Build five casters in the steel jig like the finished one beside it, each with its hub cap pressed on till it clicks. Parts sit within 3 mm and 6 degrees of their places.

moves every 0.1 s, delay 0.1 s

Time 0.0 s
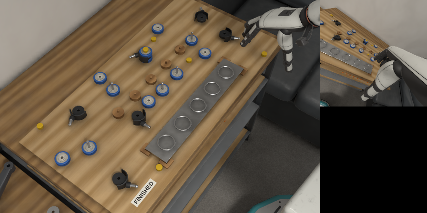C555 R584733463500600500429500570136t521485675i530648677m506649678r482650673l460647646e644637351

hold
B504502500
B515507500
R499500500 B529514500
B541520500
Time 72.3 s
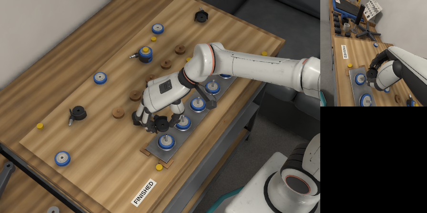C555 R502768421500600500401500486042t523534677i534597678m509599678r485561579l469559572e610669370

R506507494
R506508494
R505509495501501500500
R503509497
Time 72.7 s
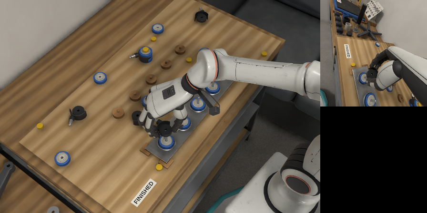C555 R504772418500600500401500487042t522534677i534597678m509598677r486561579l469559572e612669369

R502510499500500500500
R501509500
R501507500
R500504500
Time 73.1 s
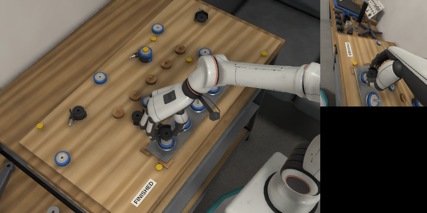C555 R504776418500600500401500487042t522534677i534597678m509598677r486561579l469559572e611669370

R500502500
hold
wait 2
R501502500
R501505500
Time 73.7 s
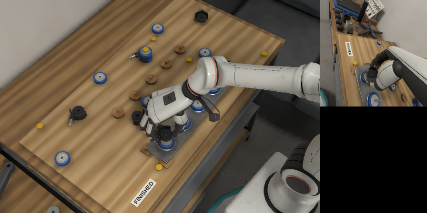C555 R504777418500600500401500487042t522534677i534597678m509598677r486561579l469559572e611669370

R501509500
R500511501
R500511501
R501509500t500512498i499493499m500495499
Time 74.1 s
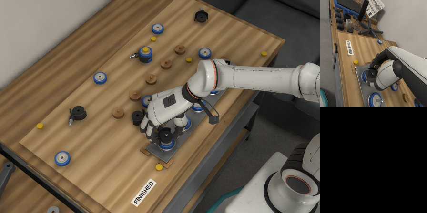C555 R504781418500600500401500487042t522534677i534597678m509598677r486561579l469559572e609668372

R501506500t500504500i500498500m500498500
R501503500t500499500i500501500m500501500l500500501
Ri500501500l500500501
Rt501499500i500502500m500502500l501500500
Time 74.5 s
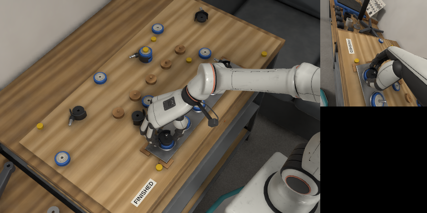C555 R504783418500600500401500487045t522532677i534598678m509600678r486561580l469560572e608668372

Rt501498500i500503500m500502500l500500499
Rt500494500i500507500m500506500r500499502l501499501
Rt499493500i500508500m500508500r500500505l500500504
Rm500505500r500497508l501498505
Rr500499504l501497508
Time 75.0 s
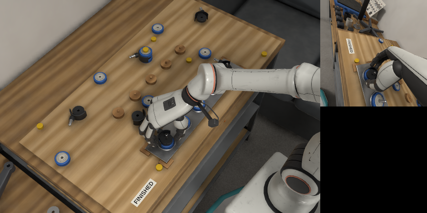C555 R505783418500600500401500487060t522526677i534607678m509608678r486560583l468559575e608668372

R500498500r500496506l501498505
R500493500r500497505l500501504
R500485501l501500502
R497475502500502500500r500500503l501500502
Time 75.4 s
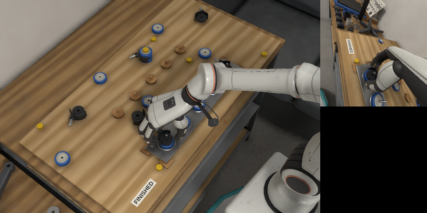C555 R504780418500600500401500487062t522524677i534608678m509608678r486556591l469557582e609668371

R489470505500506500500r500501502
R473474511500514500500r500501502l500499502
R461483517500519500500r500501501
R458494518500520500500
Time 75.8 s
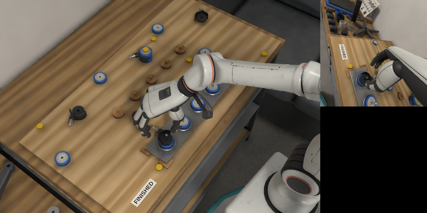C555 R496770421500600500400500502062t522524677i534608678m509608678r486557594l469556584e608668373

R461501517500520501500
R462504516501519501500l501500500
R463504515501518501500
R464504515501518501500
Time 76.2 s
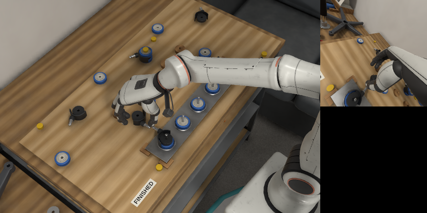C555 R476771430501600499406502534062t522524677i534608678m509608678r486557594l470556585e595669380

R465504515501518502500
R463505516502519502500
R462505517502519501500
R458505518501521500500
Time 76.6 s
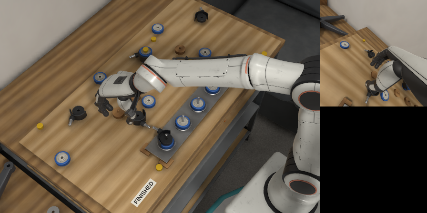C555 R460773437500600499420501559062t522524677i534608678m509608678r486557594l470556585e579672386

R453506521501524501500
R452507521502525501500
R456506519502522501500
R463504516501519501500
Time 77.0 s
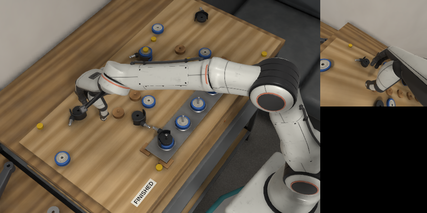C555 R441775444500600499442501582062t522524677i534608678m509608678r486557594l470556585e557683391

R472504513501515500500
R480503509501510500500
R489502505501506501500
R495501503501503501500
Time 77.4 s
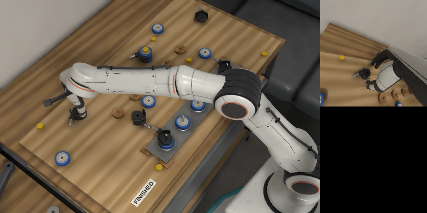C555 R429777450500600499461501592062t522524677i534608678m509608678r486557594l470556585e545693393

hold
hold
hold
hold
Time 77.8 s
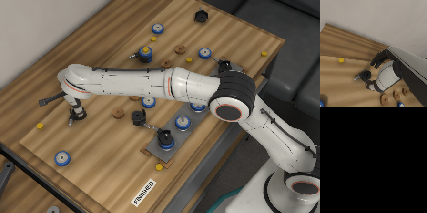C555 R429778450500600500461500592062t522524677i534608678m509608678r486557594l470556585e544693393

hold
R502498500
hold
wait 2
R501503500
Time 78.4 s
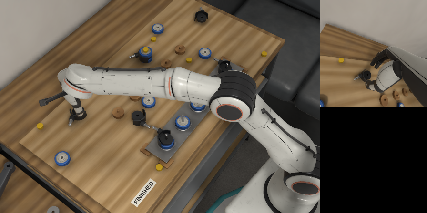C555 R429777450500600500461500592062t522524677i534608678m509608678r486557594l470556585e544693393

R502508500
R502515500
R502519500t500504499i499496499m500497500
R501518501t500506499i499493499m500495500
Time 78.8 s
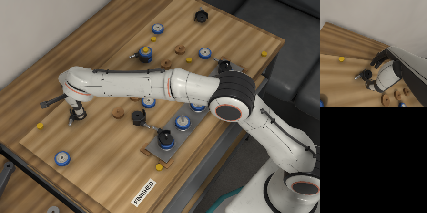C555 R429784450500600500461500592060t522525677i534607678m509607678r486557594l470556585e543694393

R501514500m500495500
R501509500t500504500i500496500m500495500
R502505500t500503500i500497500m500495500
Rt500503500i500497500m500495500
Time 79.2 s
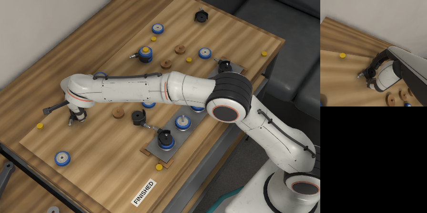C555 R429789450500600500461500592047t522531676i533600678m509600678r486557594l470556585e542695394

Rt500503500i500497500m500495500
Rt499499500i500497500m500499500
Ri500497500m500501500
Ri500500501
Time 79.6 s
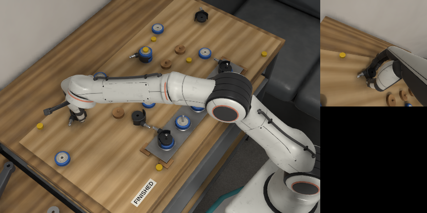C555 R429789450500600500461500592045t521531676i533597678m509598678r486557594l470556585e542695394

R501499500t501507499i500499500m500496499r500500499l500500499
Rt501512498i500497499m500493498r500500496l500500496
Rt501516497i499494498m499492497r500500496l501500496
R501498500r500500496l501501496
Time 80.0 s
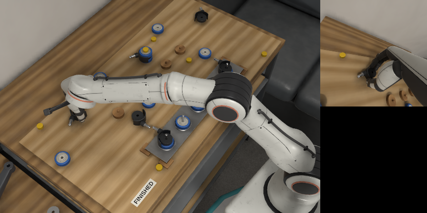C555 R429789450500600500461500592042t522533676i533596678m509597678r486557590l470556581e542695394

R502493500i499494499m500492498r500500496l501501496
R503487499r500500496
R508477499500504500500r500501496l500501497
R514471497500508500500r500501496l500501497
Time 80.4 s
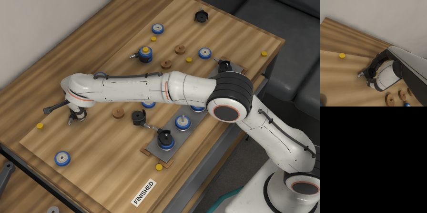C555 R430784450500600500463500593041t522534676i533596678m509597678r486557585l470557577e544693393

R526474494500516500500
R538484491500523500500r499501497l500501497
R544492490500527500500
R546494491500528499500r499502498l500501498
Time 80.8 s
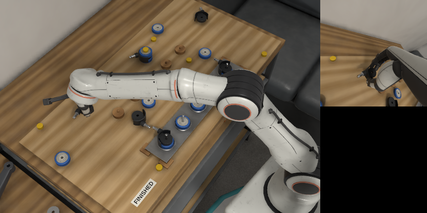C555 R442776447498600500488500599041t522534676i533596678m509597678r486558582l469558574e551687389

R545495491499528498500
R546495490499528498500
R546495490499528498500r500502499
R547495490499528498500
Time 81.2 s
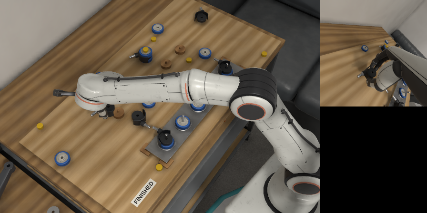C555 R462774443498600500530500595041t522534676i533596678m509597678r486559580l469559573e556683387

R546495491499529498500
R546495491499529498500
R546495491499528498500
R546495490499528498500
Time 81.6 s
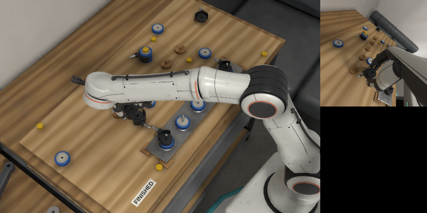C555 R481772439498600500567501574041t522534676i533596678m509597678r486561580l469559572e562679386

R547495490499528498500
R547495491499529498500
R546495491499529498500
R545495491499528498500
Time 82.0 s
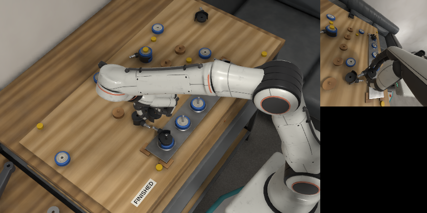C555 R503770434499600501594501534041t522534676i533596678m509597678r486561580l469559572e569676387

R541496491499525499500
R537496492499522499500
R529497494499518498500t499514498i500495499r500501499
R522498495499514498500
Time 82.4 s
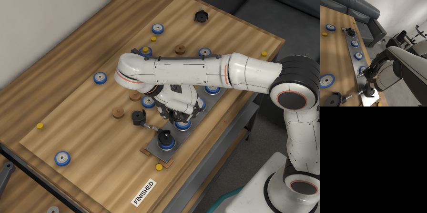C555 R517768431498600501600502505041t522534676i533596678m509597678r486561580l469559572e577673387

R516498497499510499500
R510498498499505499500
R506500499499502499500
hold
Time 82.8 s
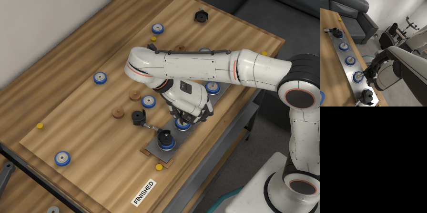C555 R523767430500600500600500492041t521534677i534596678m509597678r486561579l469559572e580672386

R501499500
hold
hold
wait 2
Rt501514497
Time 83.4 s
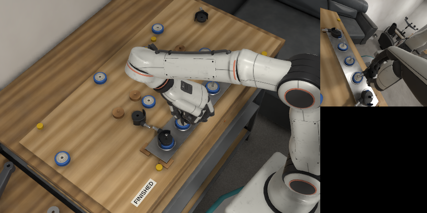C555 R523767430500600500600500492041t521534677i534596678m509597678r486561579l469559572e580672387

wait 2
R500500503
R498501505
R497502507
R496503509
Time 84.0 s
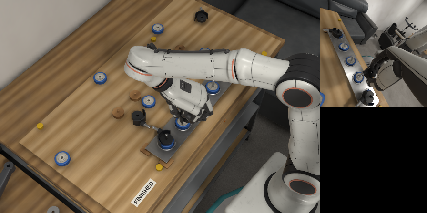C555 R522768432500600500600500492041t521534677i534596678m509597678r486561579l469559572e578673388

R495504510
R495505510
R496506509
R496506508
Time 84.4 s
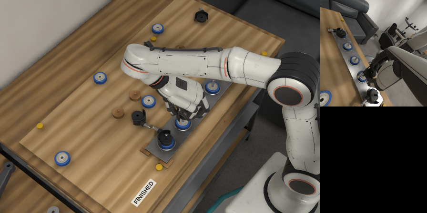C555 R520771436500600499600500492041t521534677i534596678m509597678r486561579l469559572e574674390

R498508506
R500509503
R501508500
R501506500
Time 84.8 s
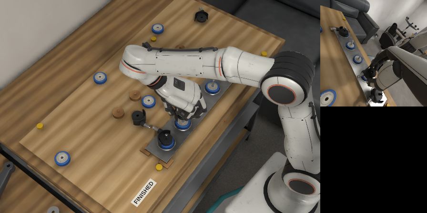C555 R519775438500600500600500492041t521534677i534596678m509597678r486561579l469559572e572675392

R501503500
R501502500
hold
hold
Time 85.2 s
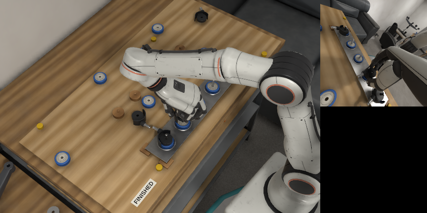C555 R519776438500600500600500492041t521534677i534596678m509597678r486561579l469559572e572676392

hold
R501501500
R501505500
R501509500
R501511500
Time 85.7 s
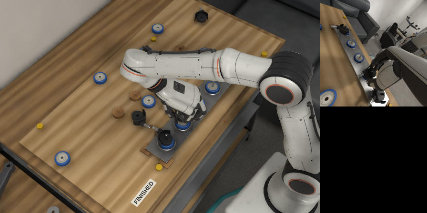C555 R519779438500600500600500492041t521534677i534596678m509597678r486561579l469559572e571676392

R501510500
R501508499t501511498i499496499m500493498
R501505500t500504499i500499499m500498499
R501503500t500499500i500501500m500501500
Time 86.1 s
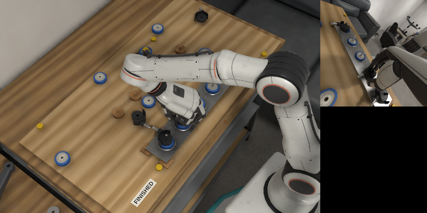C555 R519783438500600500600500492042t521533677i534596678m509597678r486561579l469559572e570677393

Rt500499500i500501500m500501500
Rt500498500i500502500m500502500
Rt500498500i500503500m500503500
Rt500495500i500506500m500507500r500499502l500499502
Rt500493500i500509500m500511500r500500505
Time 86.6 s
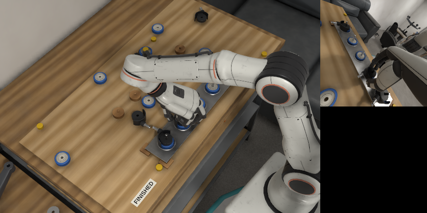C555 R519783438500600500600500492050t521530677i534601678m509602678r486561580l469559573e570677393

Rt500495500m500508500r500499506l501497507
Rm500503500r500495507l501498505
R501498500r500496506
R501494500r500499506l501498504
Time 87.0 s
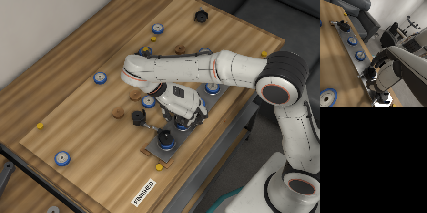C555 R519783438500600500600500492062t521525677i534607678m509609678r486557588l469556579e570677393

R501488500m500499500r500501505
R500479500r500500503l501499503
R494472501500499500500l500501502
R479471505500495500500
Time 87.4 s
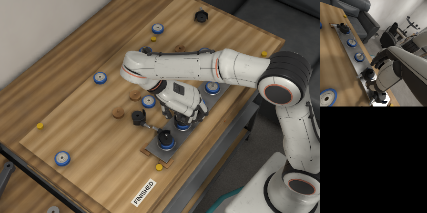C555 R517774438500600500600500493062t521524677i534608678m509608678r486557593l470555583e571676392

R464477508501492500500l500501502
R454494510501490500500
R452509511500490500500
R456515511500491500500
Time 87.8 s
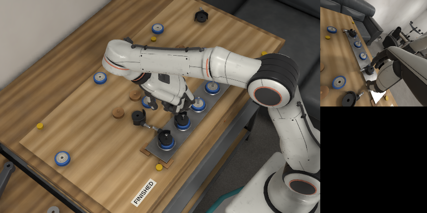C555 R501770441500600500600500505062t521524677i534608678m509608678r486557593l469555585e558683395

R463514509500491501500
R471512506501493502500
R477509505501495502500
R485506504500496501500
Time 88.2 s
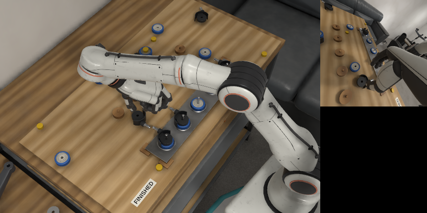C555 R486776445501600500599499516062t521524677i534608678m509608678r486557593l469555585e547692398

R492504503
hold
R500499500
hold
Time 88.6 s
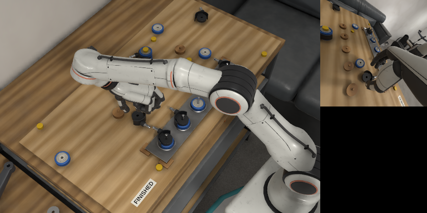C555 R483777446501600500598499518062t521524677i534608678m509608678r486557593l469555585e545694398

hold
R500503500501500501500
R499508500
R499515500500501500500
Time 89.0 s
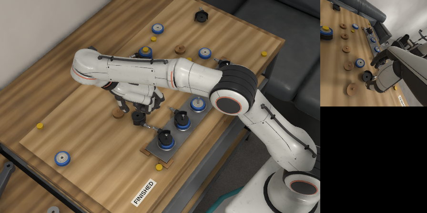C555 R482778446500600500598500518062t521524677i534608678m509608678r486557593l469555585e545694398

R499519500t500503500i500498500m500497500
R500519500t500505500i500496500m500495500
R501514500t500505500i500496500m500495500
R501509500t500505500i500496500m500495500
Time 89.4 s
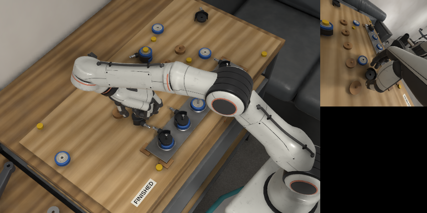C555 R481786446500600500598500517055t521528677i534605678m509604678r486557593l469555585e543696399

R501505500t500504500i500496500m500495500
Rt500504500i500496500m500495500
Rt500504500i500496500m500495500
Rt500499500i500496500m500501500
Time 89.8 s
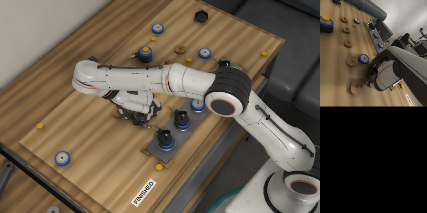C555 R481789446500600500598500517046t521532677i534599678m509599678r486557593l469555585e543697399

Ri500496501
Rt500504499i499500500m500497499
Rt501512498i499499499m499494499r500501498l501500497
Rt501517497i499496498m499492498r500500496l501501496
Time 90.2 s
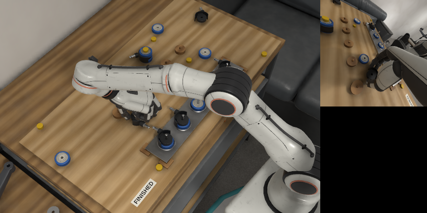C555 R481789446500600500598500517045t521532677i534598678m509599678r486557593l470556584e543697399

Rt501517497i499493499m500492498r500500496
Rt501515497i499493499r500500496l501501496
R502494500r500500496
R503487501500498500500r500500496l501501497
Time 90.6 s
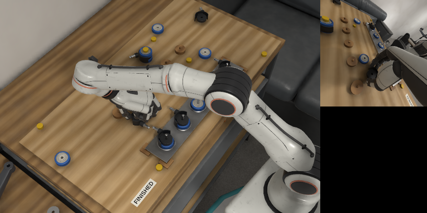C555 R481788446500600500598500517043t522534677i533598678m509599678r486557587l470557579e543696399

R506476503500493501500r499501496l500501497
R510470504500488500500
R515475506500481500500t500515497r500501496l500501497
R519487509500475500500
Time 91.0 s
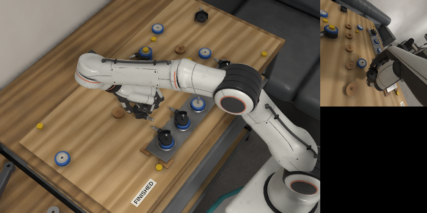C555 R486777448499600500592501540043t521534677i533598678m509599678r486558582l470558575e551688396

R521494510501472500500m499491497r500501497l500501497
R522495510501471499500
R522495510501471499500r499502499
R522495511501471500500
